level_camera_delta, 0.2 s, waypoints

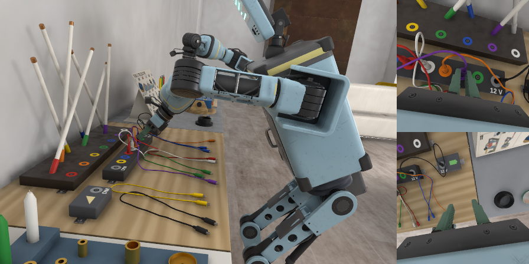R -55 172 1456, -10 99 0, 6 1 100, 42. L -203 358 1136, -66 75 4, 6 0 100, 12. Base. Camera 421, 2 27 96, 100 -9 0

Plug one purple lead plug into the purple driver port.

R500501501 L498516500500500499489 B501500500
